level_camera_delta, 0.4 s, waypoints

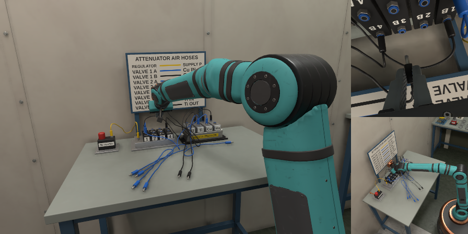R -96 229 1015, -18 60 78, -97 1 -23, 11. Camera 380, -1 24 97, 100 4 0

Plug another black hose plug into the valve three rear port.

R497541510501500500489
